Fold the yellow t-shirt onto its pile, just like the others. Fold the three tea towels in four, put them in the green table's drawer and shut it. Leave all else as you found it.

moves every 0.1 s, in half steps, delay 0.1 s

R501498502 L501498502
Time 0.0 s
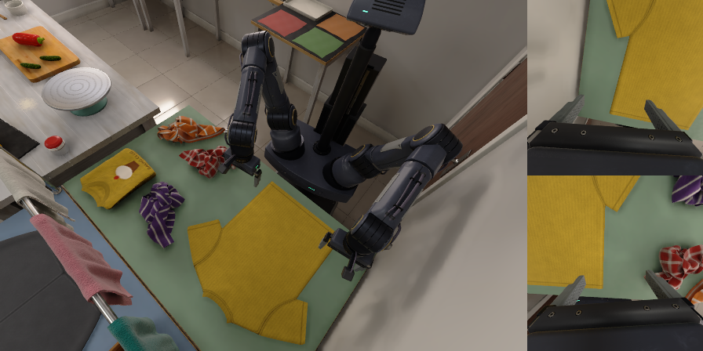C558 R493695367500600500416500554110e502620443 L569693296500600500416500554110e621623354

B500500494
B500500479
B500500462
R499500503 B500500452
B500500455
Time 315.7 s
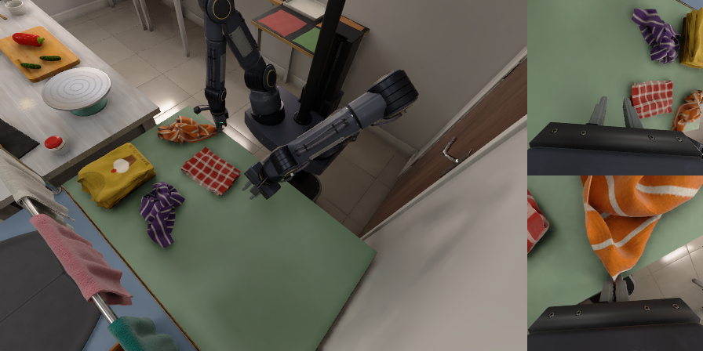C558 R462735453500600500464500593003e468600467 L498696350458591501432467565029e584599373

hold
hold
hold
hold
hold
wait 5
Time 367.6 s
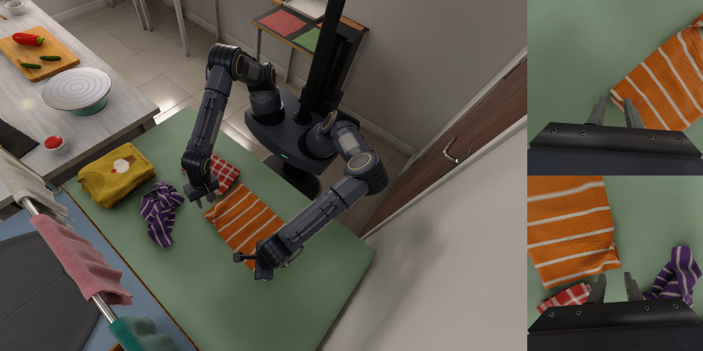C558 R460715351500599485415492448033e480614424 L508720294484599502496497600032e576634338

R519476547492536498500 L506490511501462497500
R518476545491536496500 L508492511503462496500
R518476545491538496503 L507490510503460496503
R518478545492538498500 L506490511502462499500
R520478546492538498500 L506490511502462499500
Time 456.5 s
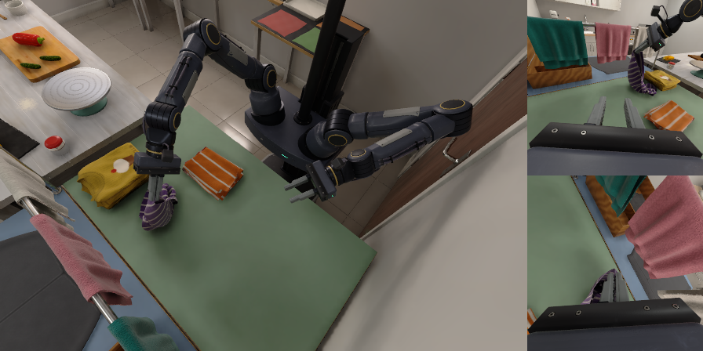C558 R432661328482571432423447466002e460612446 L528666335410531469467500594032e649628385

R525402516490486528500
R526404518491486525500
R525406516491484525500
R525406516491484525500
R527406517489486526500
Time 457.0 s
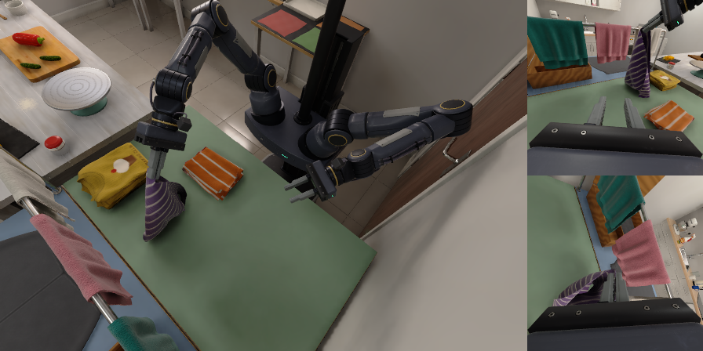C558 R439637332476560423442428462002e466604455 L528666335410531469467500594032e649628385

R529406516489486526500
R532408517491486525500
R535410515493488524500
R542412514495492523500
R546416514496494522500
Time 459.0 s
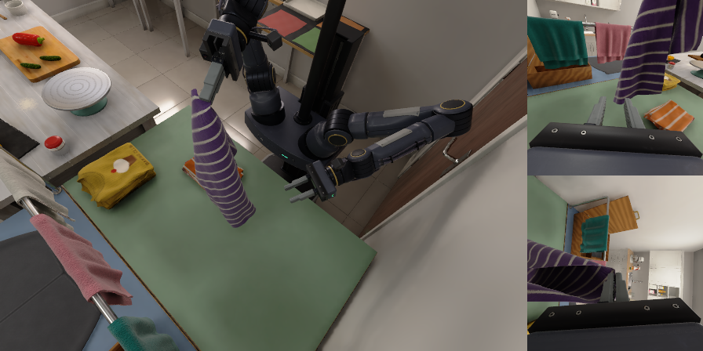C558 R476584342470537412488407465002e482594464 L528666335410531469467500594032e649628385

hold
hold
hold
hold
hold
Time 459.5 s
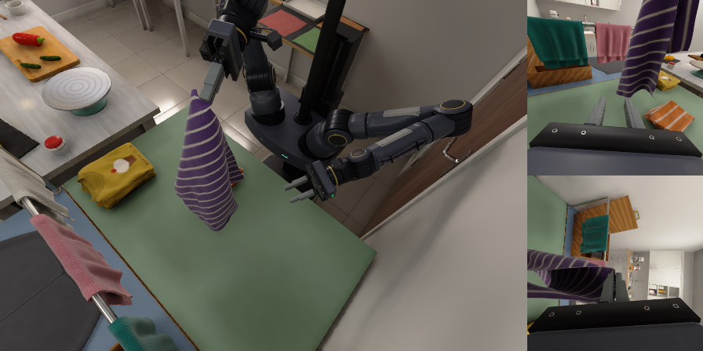C558 R476584342470537412488407465002e482594464 L528666335410531469467500594032e649628385

hold
hold
hold
hold
hold
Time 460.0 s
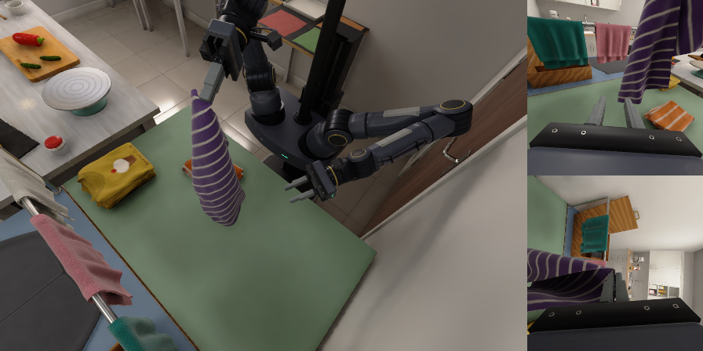C558 R476584342470537412488407465002e482594464 L528666335410531469467500594032e649628385

hold
hold
hold
hold
hold
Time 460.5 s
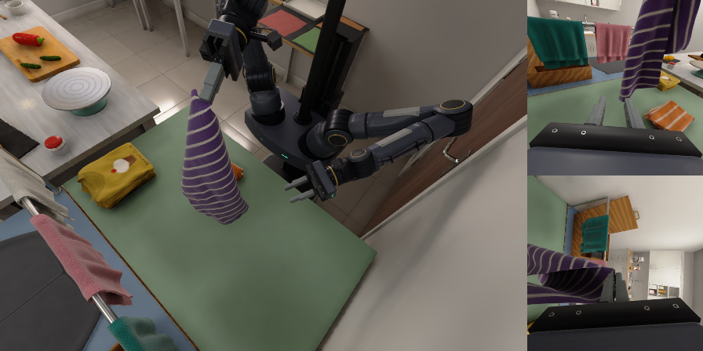C558 R476584342470537412488407465002e482594464 L528666335410531469467500594032e649628385

hold
hold
hold
hold
hold
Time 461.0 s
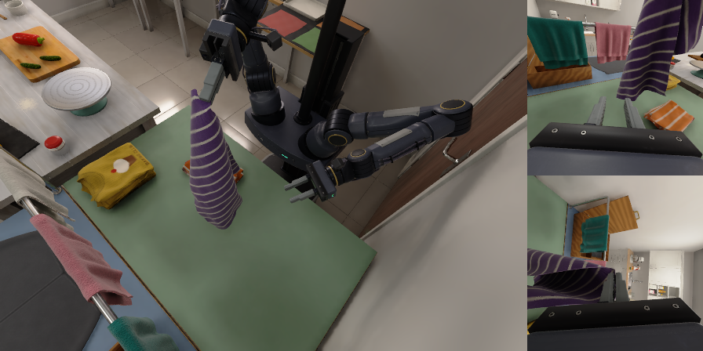C558 R476584342470537412488407465002e482594464 L528666335410531469467500594032e649628385

hold
hold
hold
hold
hold
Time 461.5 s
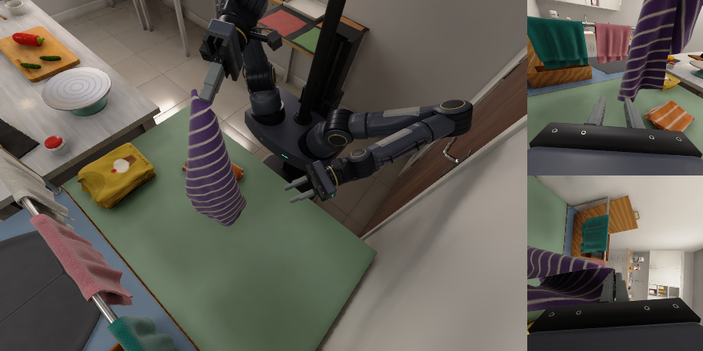C558 R476584342470537412488407465002e482594464 L528666335410531469467500594032e649628385

hold
hold
hold
hold
hold
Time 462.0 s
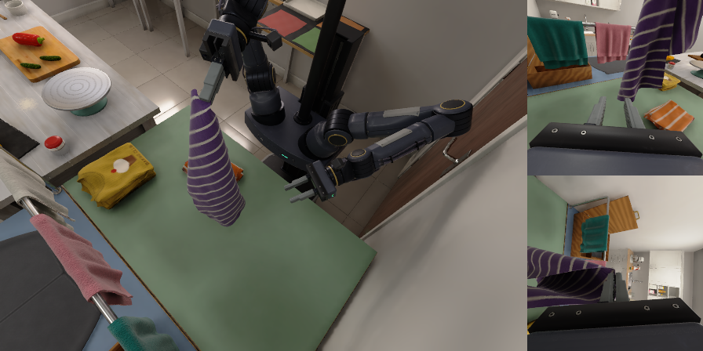C558 R476584342470537412488407465002e482594464 L528666335410531469467500594032e649628385

hold
hold
hold
hold
hold
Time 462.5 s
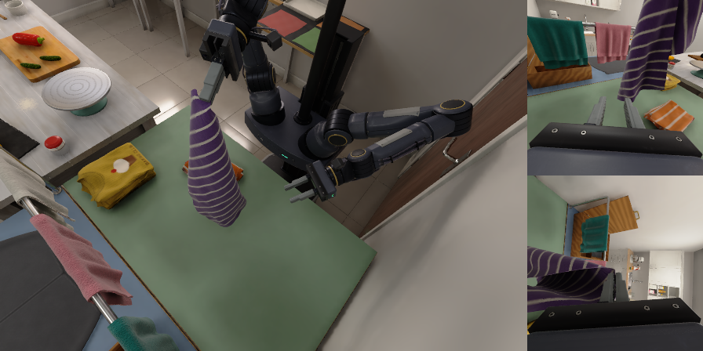C558 R476584342470537412488407465002e482594464 L528666335410531469467500594032e649628385

R499498503493506492500 L497496506
R499498503487514484500 L495492512
R499496503485516481500 L494490515499500503500
R499496503485516481500 L496490514
R499498503485516481500 L495490512
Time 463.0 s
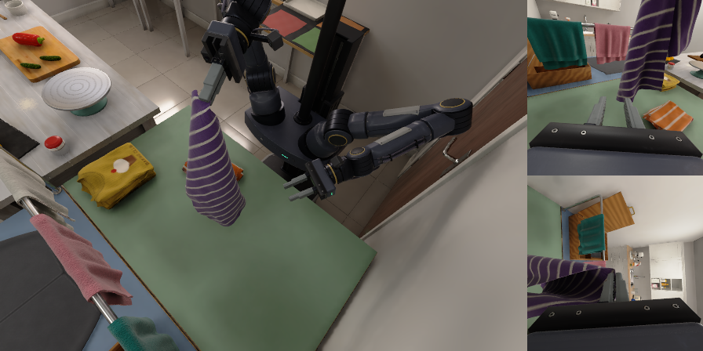C558 R476584341466534412475407473002e484594464 L527664336410530468467500594032e649627386

R499498503484518479500 L493490513498500501500
R497496504484518479500 L493490513
R499498503486518478500 L495490512499498503500
R499498503486518478500 L495490512
R499498503485518481500 L494490515
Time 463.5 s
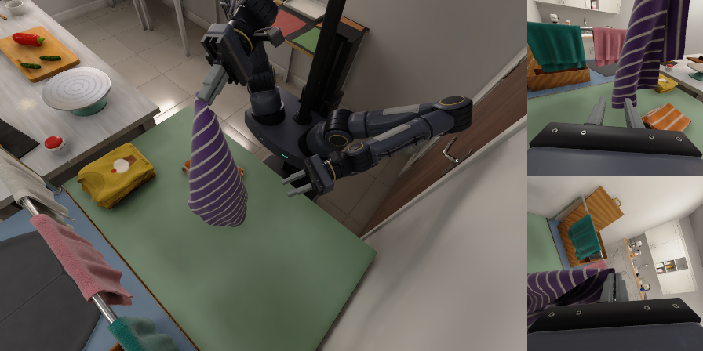C558 R476584341458530414455411490002e486593463 L525662339410529468466500594032e648625387

R497498504485518481500 L493490513498500501500
R497498504484518479500 L493490513499500503500
R497496504484518479500 L493490513499500503500
R500498504484516479500 L494490515
R498498505485516481500 L494490515498500501500
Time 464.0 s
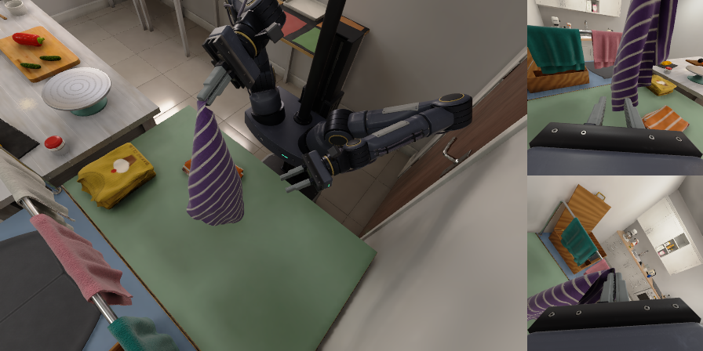C558 R475584341450527418440420510002e489593462 L524660341410527467466500594032e647624388

R498498505485518481500 L495492512
R499498503484518479500 L495492512499500503500
R499500503484518479500 L495490512
R497498504485516481500 L493490513
R498498505487516480500 L493490513498498501500
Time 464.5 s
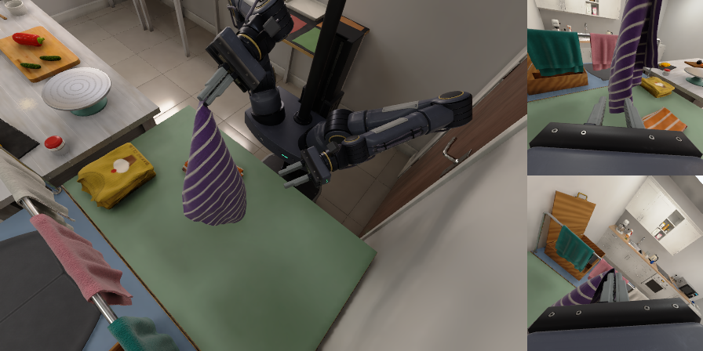C558 R475584341443527422430435529002e492593459 L522658344409526467466500594032e646622389

R498498505486516478500 L493490513
R497500504484518479500 L495490512499500503500
R499500503485518481500 L493490513499500503500
R499500503485518481500e506504481 L494492515
R498498505485518481500 L494492515
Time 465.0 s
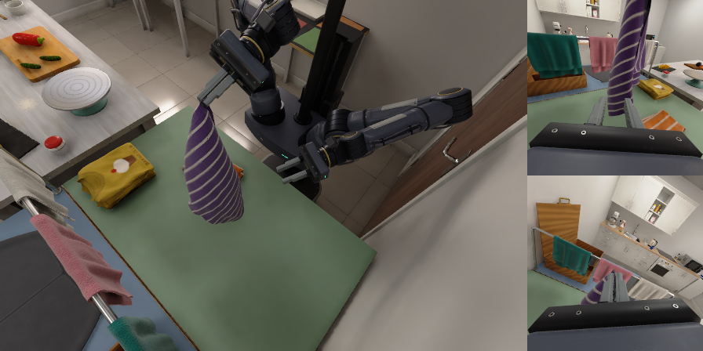C558 R475584341437528428425453547002e494594455 L521656346409524466465500594032e645620391

R498500505484516479500 L493490513499500503500
R500498504484516479500 L495490512
R498500505484518479500 L495490512
R499500503485518481500 L495490512
R500500504485516481500 L493490513499498503500
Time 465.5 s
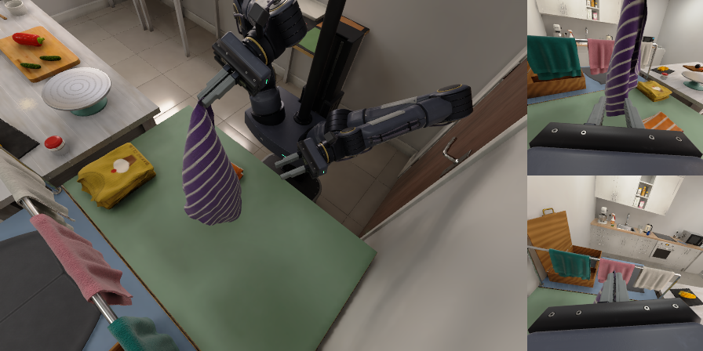C558 R475585341431531434427474564002e497595450 L519654349409523466465500594032e644619392

R498500505487516480500 L493490513
R498500505486518478500 L494490515
R500500504484518479500 L494492515498500501500
R500500504486516483500 L495492512
R500498504492510489500 L496494509
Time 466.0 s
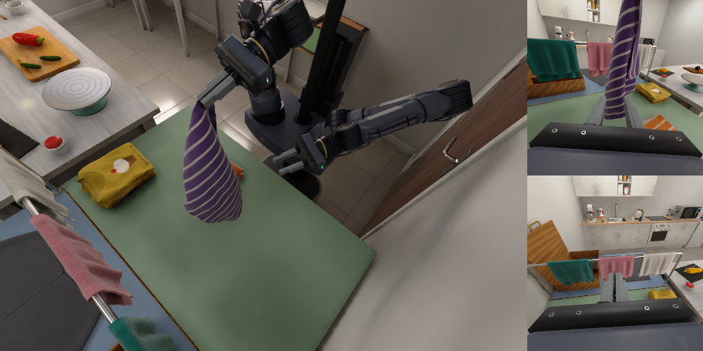C558 R475585341428536441435496576002e500596445 L518652351409522465464500593032e643616394

hold
hold
hold
hold
hold
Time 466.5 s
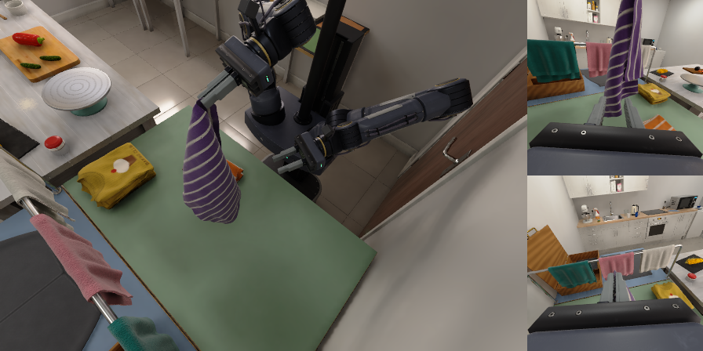C558 R475585341428537442437500578002e500597444 L518652352409522465464500593032e643616394

R498498505
hold
hold
hold
hold
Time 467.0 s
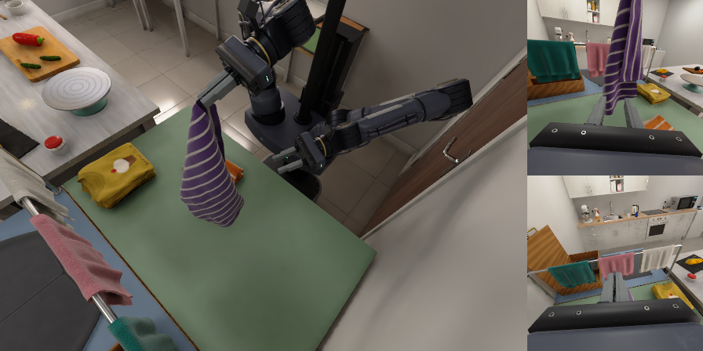C558 R474585342428537442437500578002e500597444 L518652352409521465464500593032e643616394

hold
hold
hold
hold
hold
